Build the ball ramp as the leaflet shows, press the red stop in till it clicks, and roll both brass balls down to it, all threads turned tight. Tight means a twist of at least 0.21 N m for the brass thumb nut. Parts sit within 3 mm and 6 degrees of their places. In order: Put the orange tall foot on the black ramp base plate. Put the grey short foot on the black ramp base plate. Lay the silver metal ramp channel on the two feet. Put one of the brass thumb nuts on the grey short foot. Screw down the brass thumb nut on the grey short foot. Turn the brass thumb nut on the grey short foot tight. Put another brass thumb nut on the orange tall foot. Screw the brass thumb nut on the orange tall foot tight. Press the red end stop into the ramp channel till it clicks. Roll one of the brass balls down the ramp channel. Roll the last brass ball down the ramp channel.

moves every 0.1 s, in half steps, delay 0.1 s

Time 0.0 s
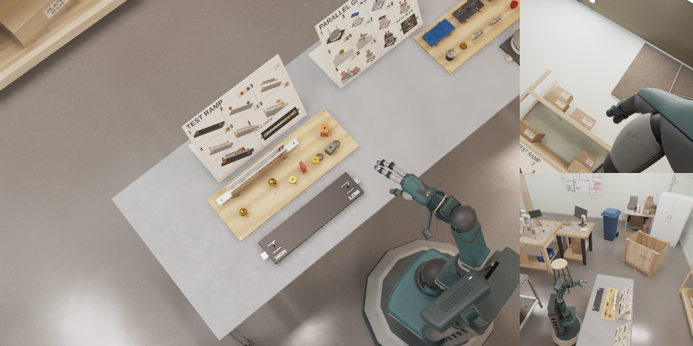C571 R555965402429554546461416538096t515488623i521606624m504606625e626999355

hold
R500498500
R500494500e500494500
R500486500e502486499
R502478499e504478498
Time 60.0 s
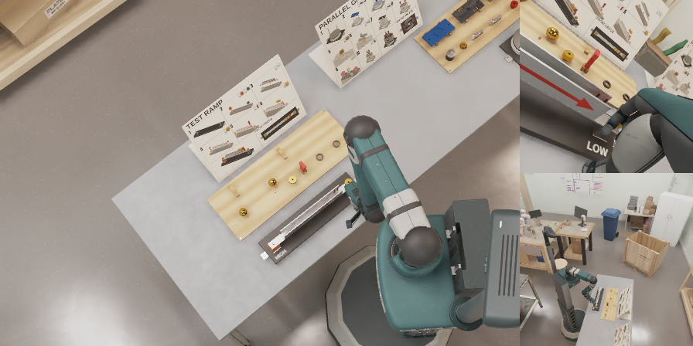C571 R537999418500600500461500592027t515516624i516573625m507544574e538938427

R474500543
R489498545500504500500
R518500538500510500500
R540500519500514500500
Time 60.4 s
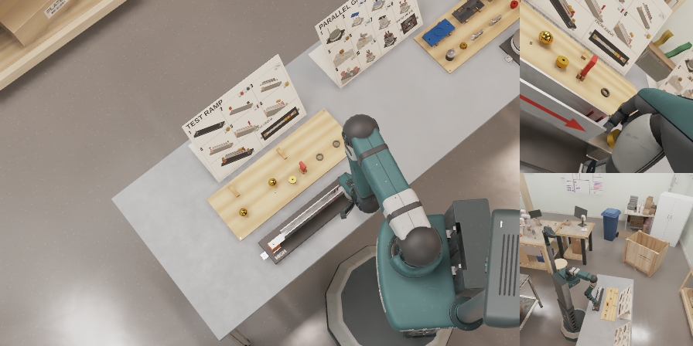C571 R533999427500600500461500592029t515516624i515577625m507544574e536934427

R548500495500514500500
R547500469i498494500
R530500448i499487500
R505502440497494499500i501482500
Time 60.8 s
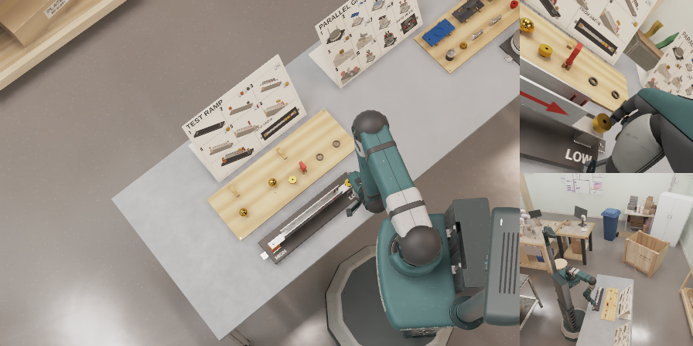C571 R541999426500600501469499595036t515516624i512591625m507544574e543935429

R477502447499486498500i504480500
R459502475500484500500i502493500
R460500508500488500500i500502500
R468500531i500505501
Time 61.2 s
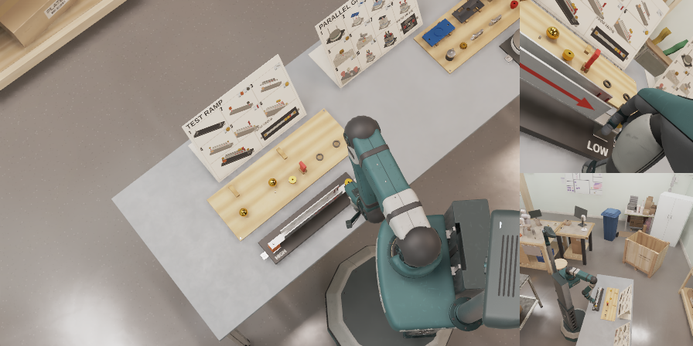C571 R536999418500600500461500592027t515516624i516572625m507544574e538938427

R476500543
R490500545500504500500i500502500
R515498537500510500500
R538500519500514500500
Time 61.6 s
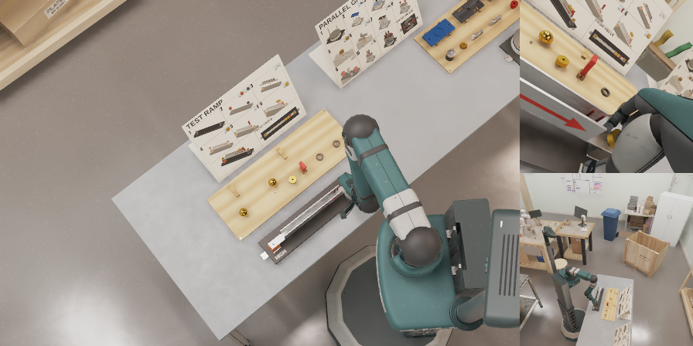C571 R533999427500600500461500592029t515516624i515577625m507544574e537934427

R548500495500514500500
R547500469500510500500
R532500447i498488500
R506500439499494498500i501482500
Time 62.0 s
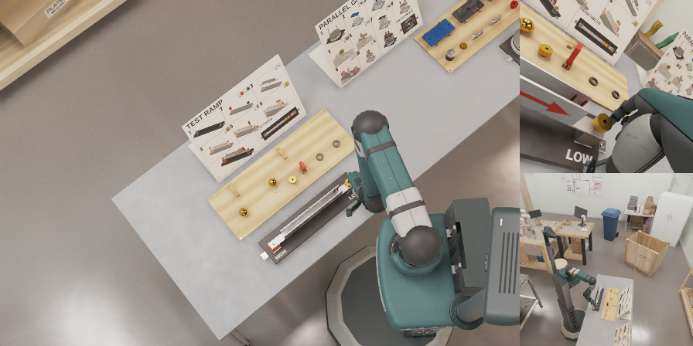C571 R541999426499600501469499595036t515516624i513592625m507544574e543935429

R477500447499486498500i503480500
R459502475499484498500i502495500
R460502508500488500500i501502500
R468500531500494500500i500504501
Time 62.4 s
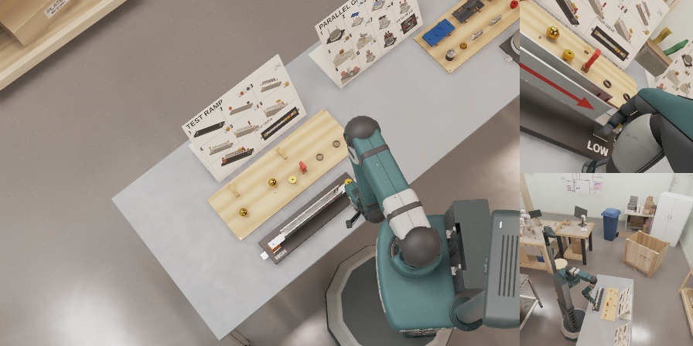C571 R537999418500600500461500592027t515516624i515573625m507544574e538938427

R476498543
R490498545500504500500
R516500539500510500500
R538500519500514500500
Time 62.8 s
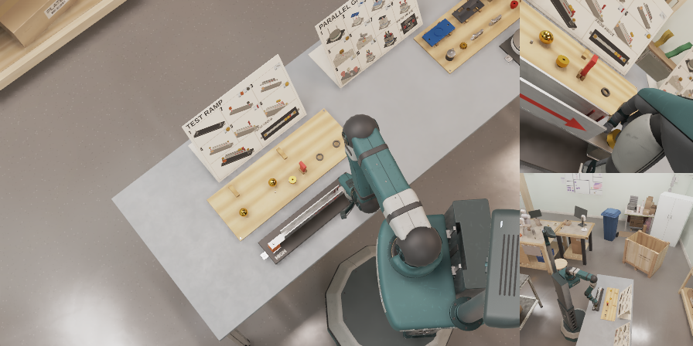C571 R533999427500600500461500592029t515516624i515577626m507544574e537934427

R548500495500514500500i499500499
R547500469500510500500
R532500447i499488499
R506502439499494498500i501482500
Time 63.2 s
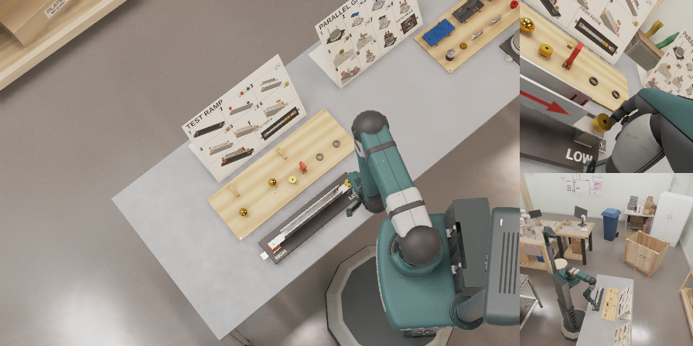C571 R541999426499600501469499595036t515516624i512591625m507544574e543935429

R477502447499486498500i503481500
R459500475500484500500i501496500
R460500508500488500500i501502500
R467500533i500504501
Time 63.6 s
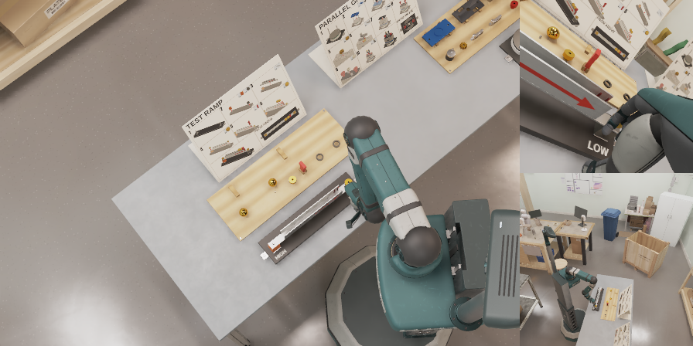C571 R536999418500600500461500592027t515516624i515573625m507544574e538938427

R476500543
R490500545500504500500i500502500
R517500536500510500500
R538500519500514500500
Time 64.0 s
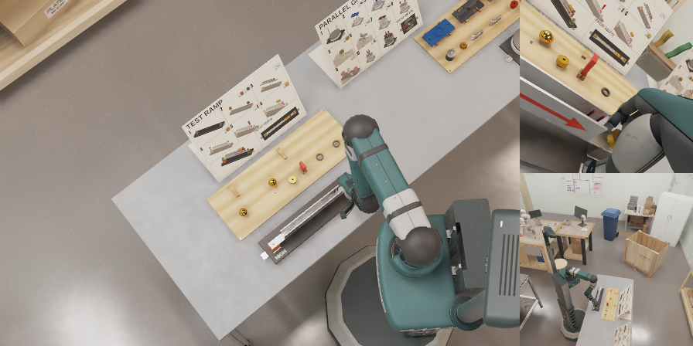C571 R533999427500600500461500592029t515516624i515577625m507544574e536935427

R548498495500514500500
R547500469500510500500i498494500
R532500447i498487500
R506500439497494499500i501481500
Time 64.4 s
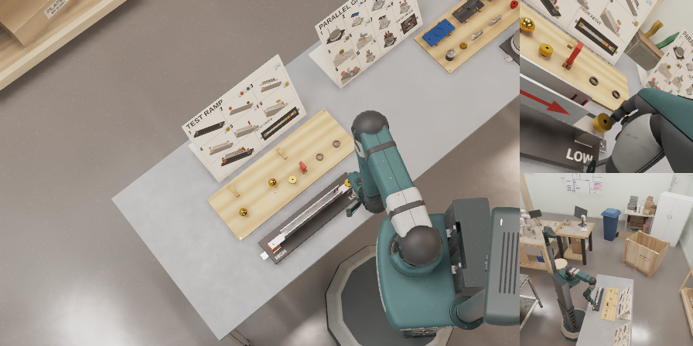C571 R541999426499600501469499595036t515516624i512592625m507544574e543936429

R475500448499486498500i504479500
R457502476500482500500i502494500
R460502508500488500500i500502500
R468500531500494500500i500505500
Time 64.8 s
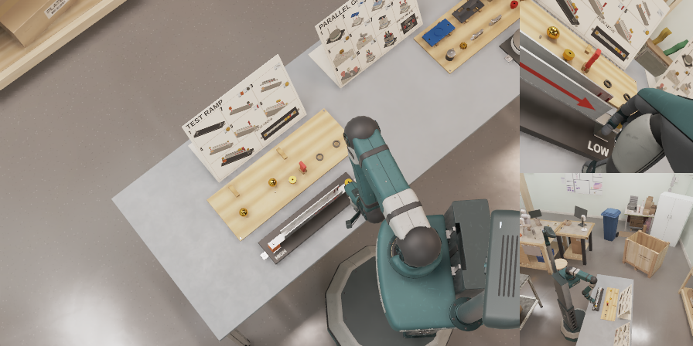C571 R536999418500600500461500592027t515516624i515572625m507544574e538938427

R476498543i500504500
R488498548500504500500
R508500554500510500500
R520500546500510500500
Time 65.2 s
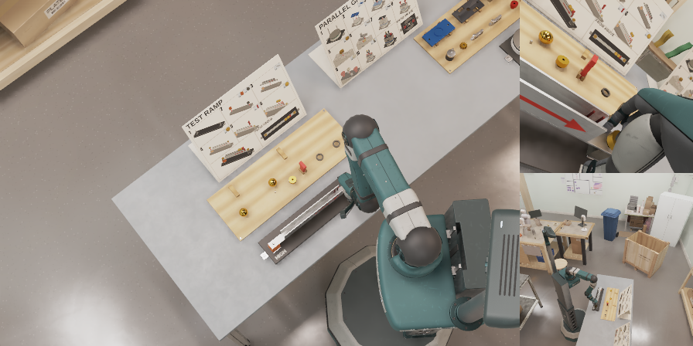C571 R533999427500600500461500592029t515516624i515577625m507544574e536935427

R514500524500506500500
R505500506
R500500500
hold
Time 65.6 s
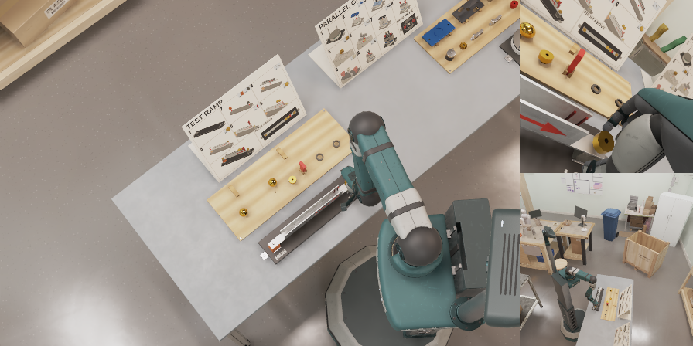C571 R535999432500600500465500594029t515516624i515577625m507544574e540933428

R499498498
R496496491500498500500
R498496486
R510498484500502500500
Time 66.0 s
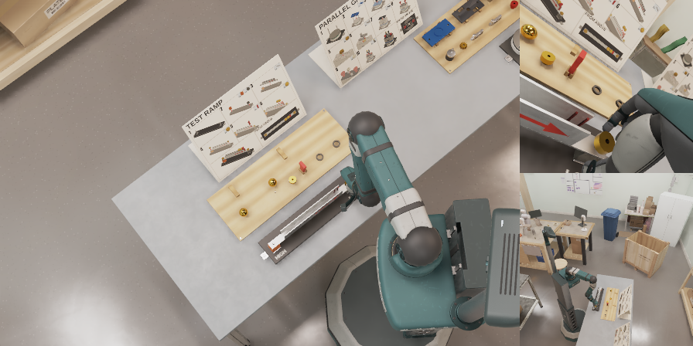C571 R534999431500600500464500593029t515516624i515577625m507544574e540933428

R524500482500506500500
R540500477500508500500
R540500463500508500500i499494500
R528502447497502499500i499488500
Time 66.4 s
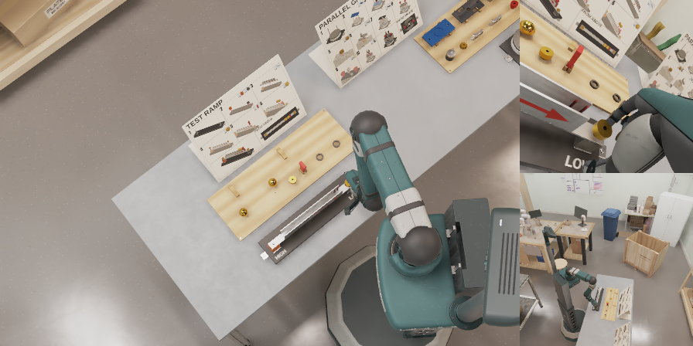C571 R539999428500600501468499595035t515516624i515589625m507544574e542934429

R503502441497494499500i501482500
R475500452500486500500i503484500
R461500479500484500500i501497500
R460502508500488500500i501503500
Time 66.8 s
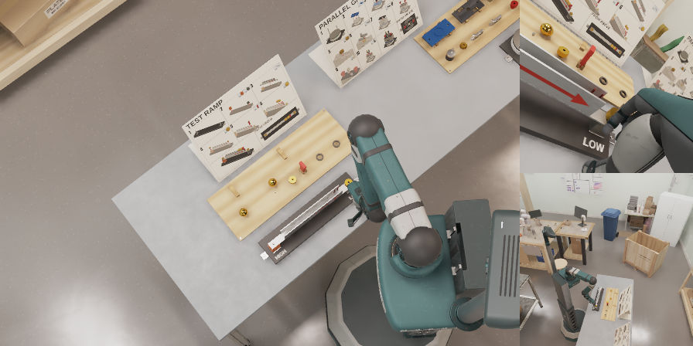C571 R539999418500600500463500593027t515516624i515573625m507544574e540938428

R466500532500494500500i500505500
R476500543
R490498545500504500500
R517500536500510500500
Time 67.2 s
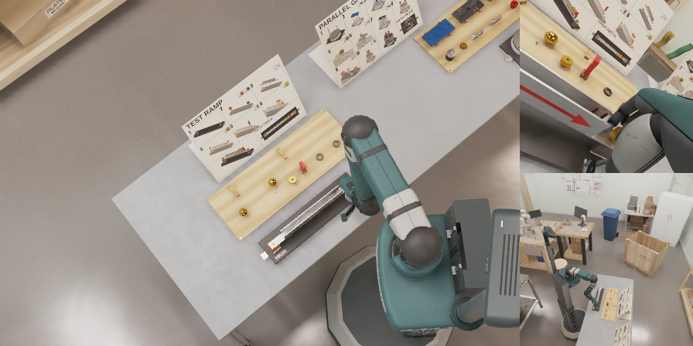C571 R533999425500600500459500591029t515516624i515577625m507544574e536935426

R538500519500514500500
R548500495500514500500
R547500469500510500500i498494500
R530500448i499487500
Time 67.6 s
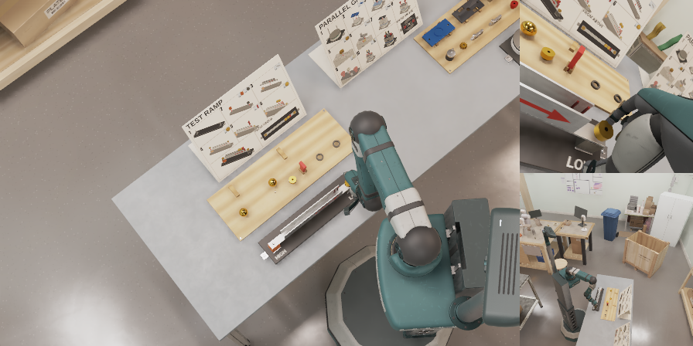C571 R539999428500600500467499595036t515516624i515590625m507544574e542934429

R506502439499494498500i501481500
R477502447499486498500i504479500
R459500475500484500500i501495500
R460500508500488500500i500502500
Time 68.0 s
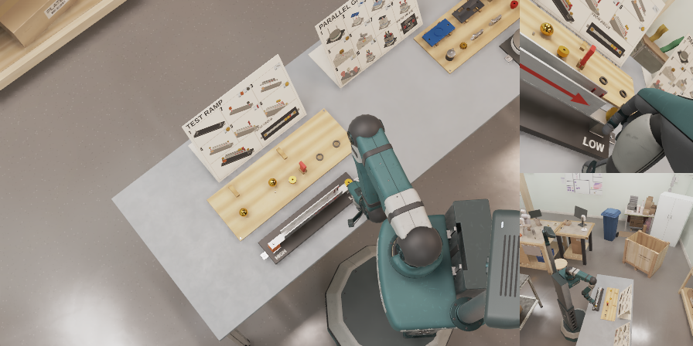C571 R539999418500600500463500593027t515516624i515572625m507544574e540938428

R469500533i500505500
R476500543i500504500
R490500545500504500500
R515500537500510500500
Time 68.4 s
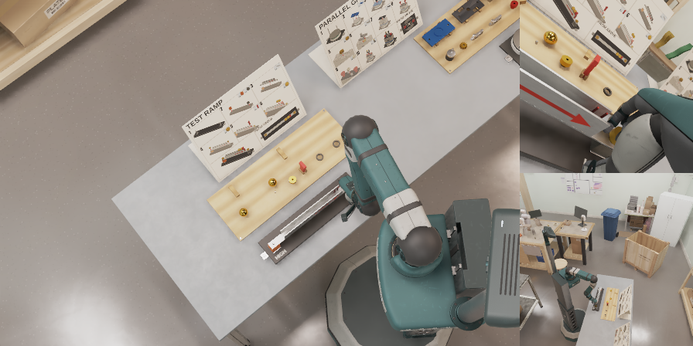C571 R533999425500600500459500591029t515516624i515577625m507544574e536935426

R538500519500514500500
R548498495500514500500
R547500469i498495500
R530500448i499488500
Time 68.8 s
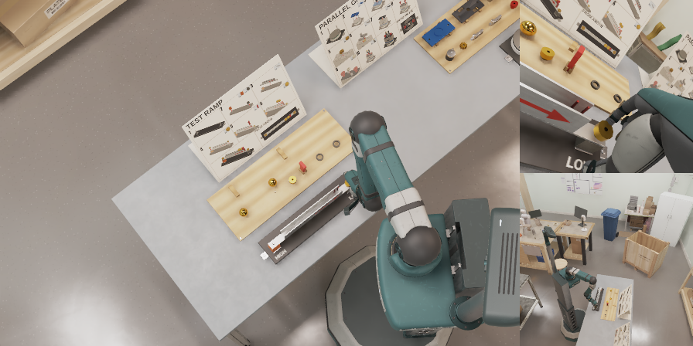C571 R539999428500600501468499595035t515516624i515590625m507544574e542934429

R505502440497494499500i501482500
R477502447499486498500i503481500
R459500475500484500500i502493500
R459500506500488500500i501501500
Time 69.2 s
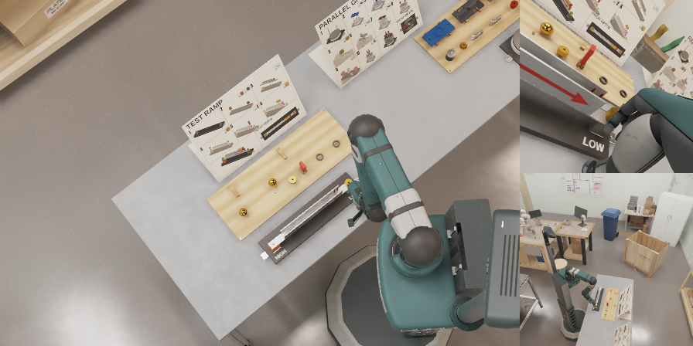C571 R539999418500600500463500593027t515516624i515573625m507544574e540938428

R466500532i500504500
R476500543i500504500
R488500550500504500500
R508500554500510500500
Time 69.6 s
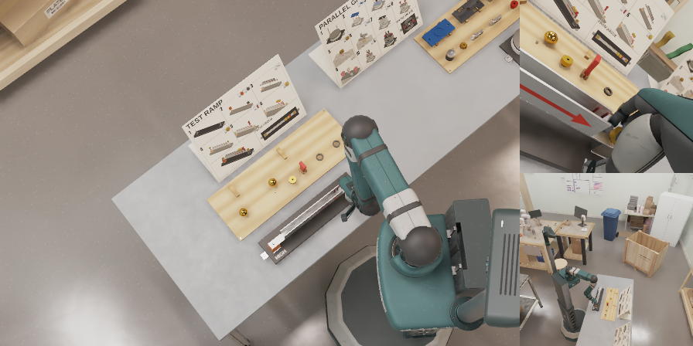C571 R533999425500600500459500591029t515516624i515577625m507544574e536935426

R517500545500510500500
R514498524500506500500
hold
hold
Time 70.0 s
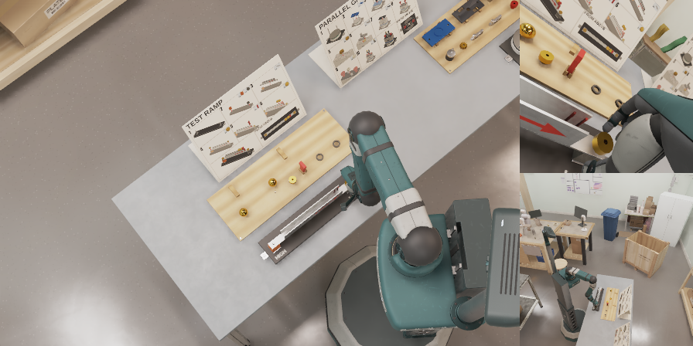C571 R535999432500600500465500594029t515516624i515577625m507544574e540933428

R500500500
R491500500500498500500t500505500i500496500
R471500496499494503500
R474500488499494503500i500496500
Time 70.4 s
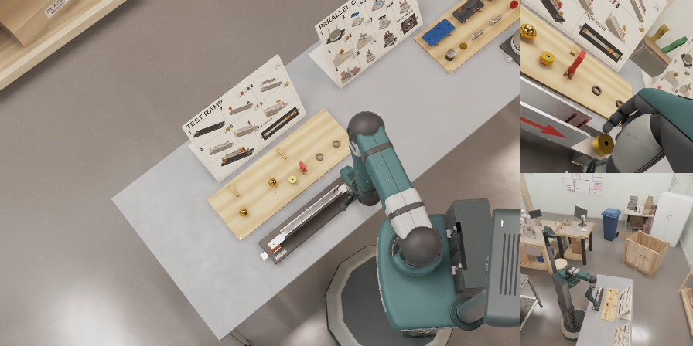C571 R534999432500600500464500593026t515518624i515575625m507544574e540933428

R506500480501496497500t500503500
R536500487504498494500t500501500
R549500510505500491500t500503500i500497500
R539500530502500490500t500507499i500490499m500500497
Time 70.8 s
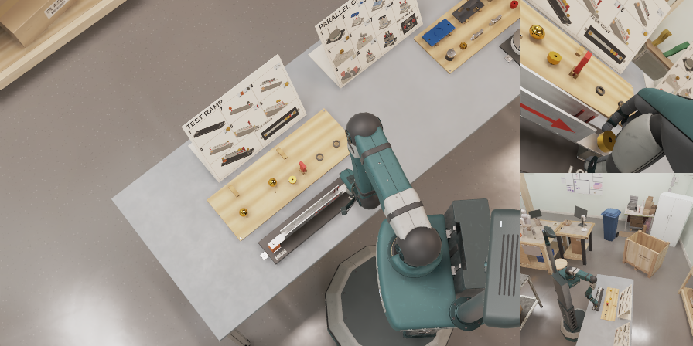C571 R535999430502600502461499592024t515522624i516578626m507544574e539934428

R515500540t501511497i501483497
R486500536500500500500t500498500i500498500m500500501
R459500517499500507500
R452500492496500511500t500493501
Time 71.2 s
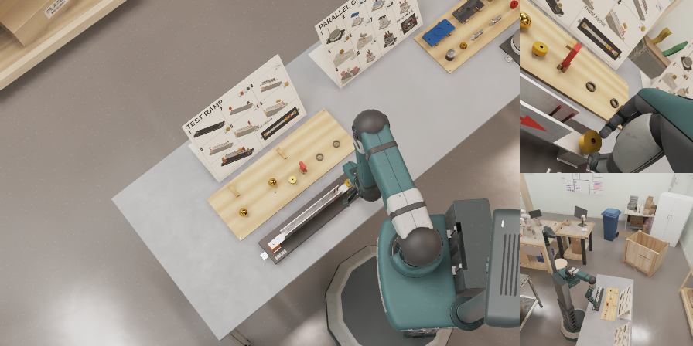C571 R537999437504600502461500592016t513524624i516567625m507543573e543932429

R461500470496502511500
R485500460t506505500
R518500465500500500500t502503500
R541500483504500494500
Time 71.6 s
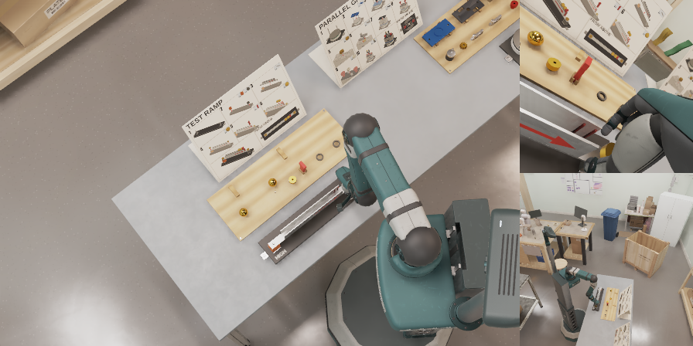C571 R531999431499600500462500592022t516521624i515571625m507544574e537933427

R549500510504500489500
R538502528502500490500t499500500
R515500541i499493499
R487498537500500500500i499495499
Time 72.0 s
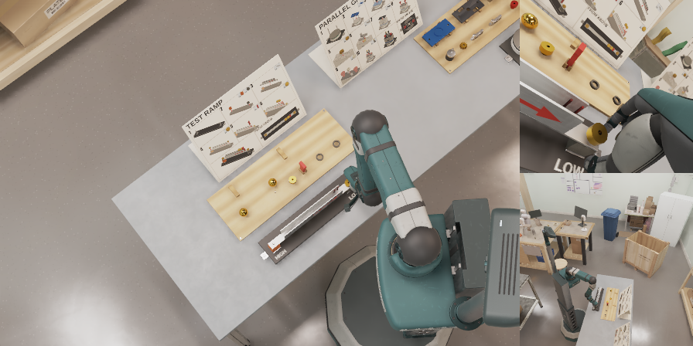C571 R539999434505600502461500592022t515522624i515573626m507544574e543933429

R459500517498500505500i500499500
R451500490495500509500
R461500470498500510500t504503500
R485500460t507507500
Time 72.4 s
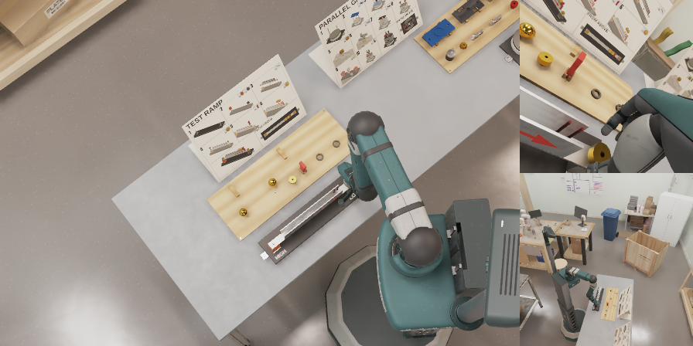C571 R531999435501600500461500592025t512518625i515572625m507544574e539932428

R519500462500500500500t502503500
R542500482502500495500t500501500
R549500510505500491500
R539502530502500490500
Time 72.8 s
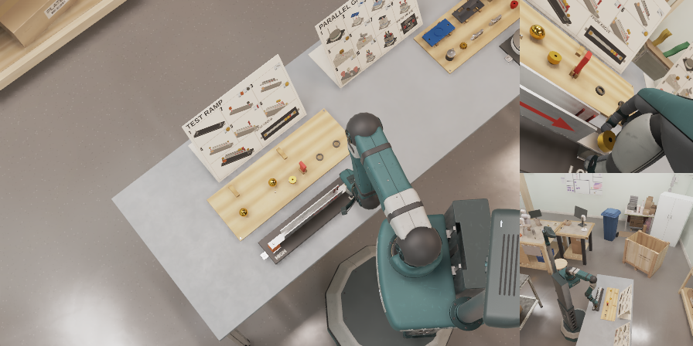C571 R535999430502600502461499592023t516522624i517577626m507544574e539934428

R517500541i499492499
R487498537500502500500i499495499
R459500517499500507500i500499500
R452500492495500509500
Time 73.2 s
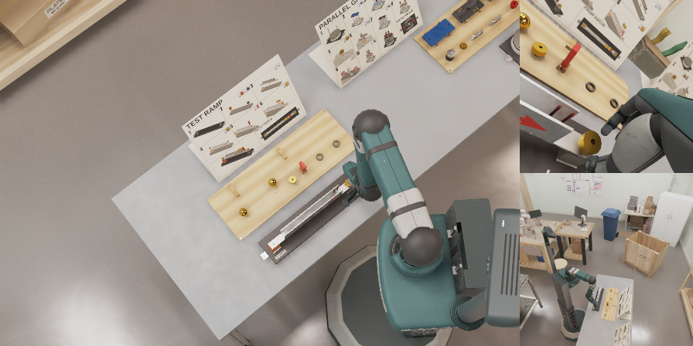C571 R536999437504600502461500592021t514522625i515571625m507544574e543932429

R463498469495500509500i500501500
R487500468502492499500t507506500
R517504490511472481500t503503500
R529504506520456468500t501501500
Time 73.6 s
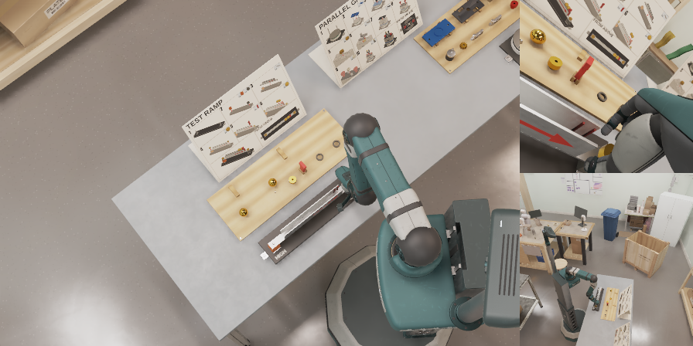C571 R531999432503600502457500590021t516522625i515572625m507544574e537933427

R518502505525446464500t499500500
R502502495528444466500
R494502492532448469500
R497502493526460476500
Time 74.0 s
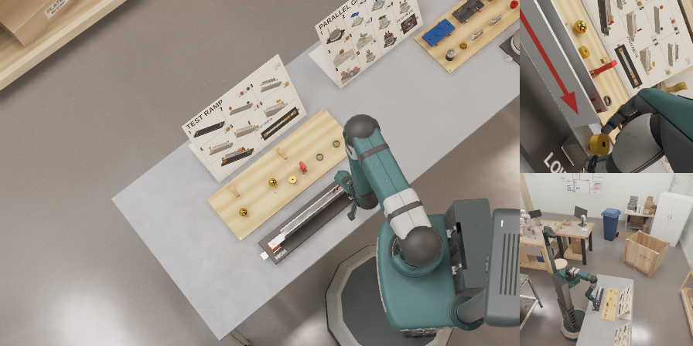C571 R535999433522594526426499567021t516522625i515572625m507544574e537935427

R501502497514478487500
hold
hold
hold
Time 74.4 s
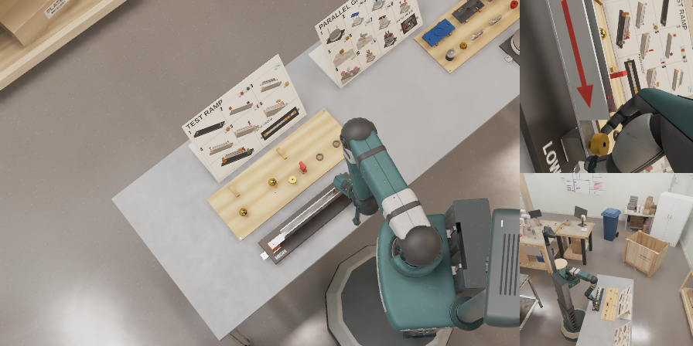C571 R535999433526589537417500556021t515522625i515572625m507544574e535939426

Rt500506500i500496500
R498498501
Ri500496500
Rt500505500i500495500
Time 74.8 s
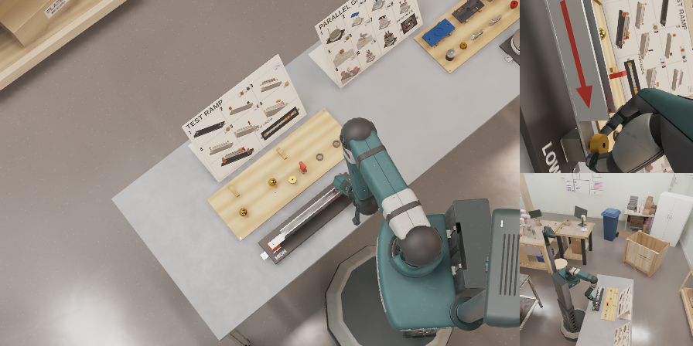C571 R535999433526589537417500556015t516526625i515569625m507544574e535939426

Rt499500500
Ri500495500
Rt500507498i500495499
R500500500499504503500t502521494i503484495m500500497
R502500504486520513500t503532488i504473489
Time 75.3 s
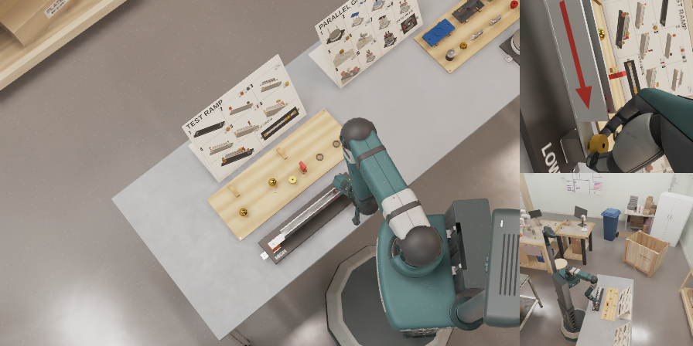C571 R534999433526589537417500556013t515527625i515565626m507544574e535939426

R503498507474540524500t504535486i505470486m500500497
R503498507467556533500m500500497
R504498505469564537500t507534485m500500497
R508496507473568540500t511533486m500500497
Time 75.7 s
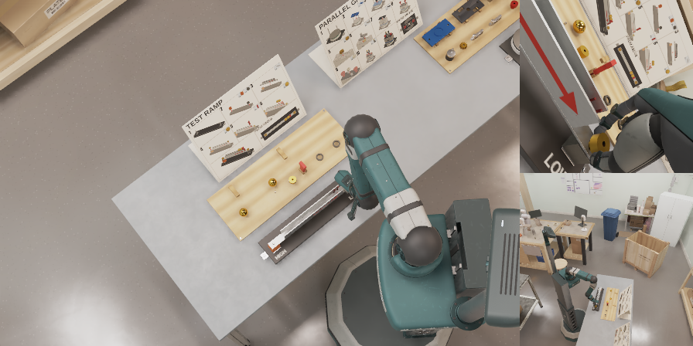C571 R535999433518597517434499575008t510530624i521562625m507544571e537935427

R513496509478570542500t515533486m500500497
R514498506486568544500
R514498502491566546500t516533486i502471486m500500497
R513500500496562546500
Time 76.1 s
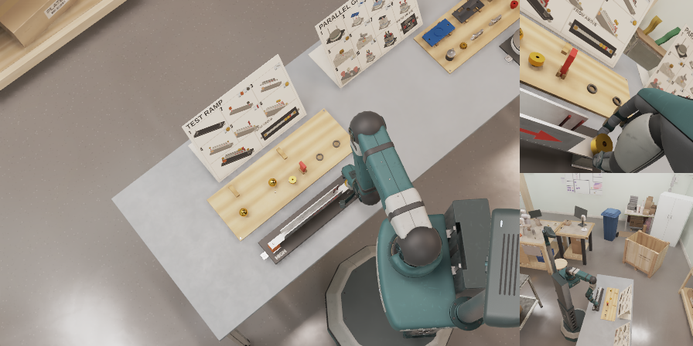C571 R535999434492600498477500597008t508531624i519563625m507544567e542934429

R513502498500554542500t517532486m500500497
R511500499502534528500
R509500500
Rt517532486m500501499
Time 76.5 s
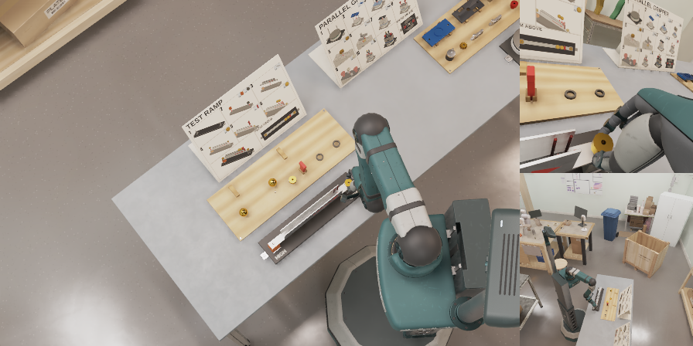C571 R535999434465594504513500599008t509531624i518564625m507544564e544940430

R506500499500502500500
hold
Rt513525491i502476491
Rt505509498i500492498
Rt500499500i500501500
Rt500497500i500503500
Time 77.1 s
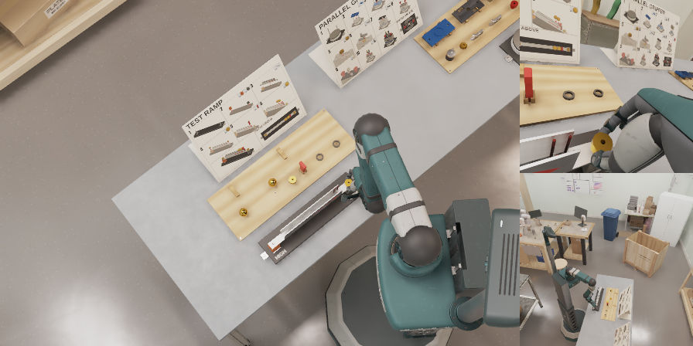C571 R535999433464593505514500599010t511530624i517565626m507545563e545940430

Rt500495500i500504500
R503500501t503491500i499507499m500499505
Rt504493500i498507499m500499506
Rt504496500i498502499m500500506
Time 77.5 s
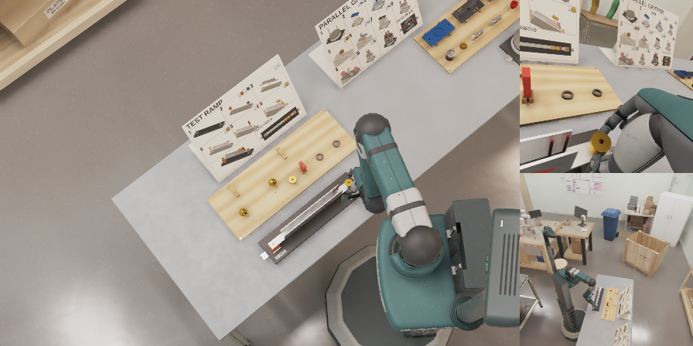C571 R536999434464593505514500599017t511525624i517570626m507544564e545941430

Rt502500500i499499500m500500506
Rm500500505
R500498500500496496500
R496498502500474478500m500500502
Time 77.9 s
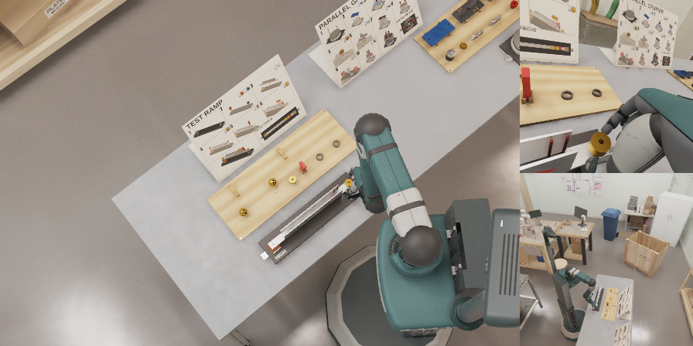C571 R536999434464593505514500599022t514521624i515572625m507544572e545941430

R493498503500448458500t501500500
R488498503505428446500
R487498502513420443500
R489498496521416446500
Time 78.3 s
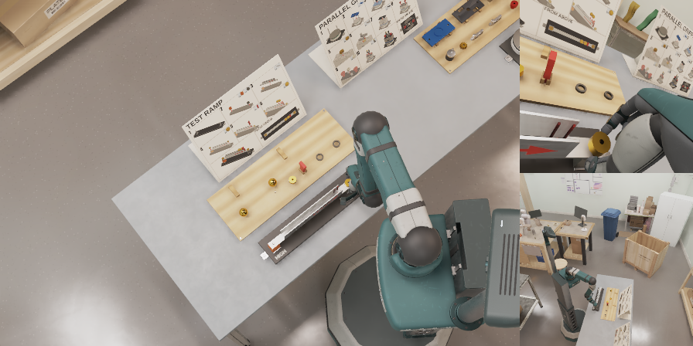C571 R536999434489599499481499598021t515522624i516572625m507544574e543935429

R490500494529416449500
R491502491536422454500
R493504490538434459500
R497502493526460476500
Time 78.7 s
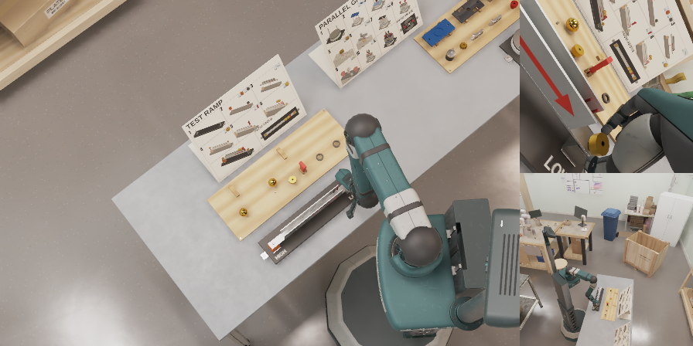C571 R535999434521595523429499571021t515522624i516572625m507544574e537936427

R498500496
R499500498502498499500
hold
Rt500504500i500496500
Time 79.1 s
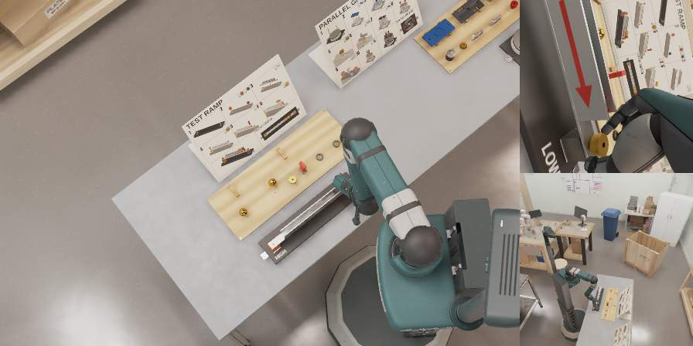C571 R535999433526589538418500557021t515522624i516572625m507544574e535939426

R500500500500500500500
Ri500496500
Rt500503500i500496500
Rt500503500i500496500
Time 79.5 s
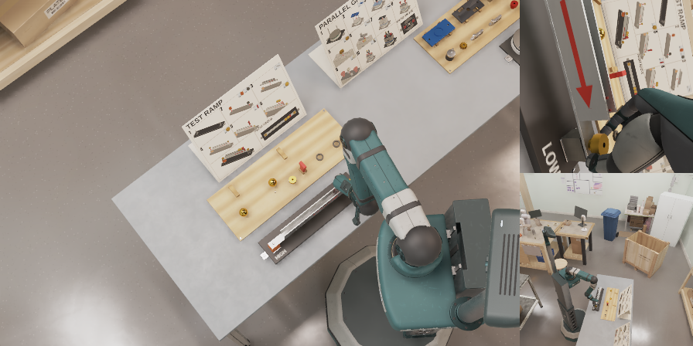C571 R535999433526589538418500557016t515525624i516568625m507544574e535939426

Ri500496500
Rt500503500i499500500
Rt500510498i501489497m500500499
R500500500496502502500t502522493i504478492m500500497
R502500504485520511500t503531487i505469486
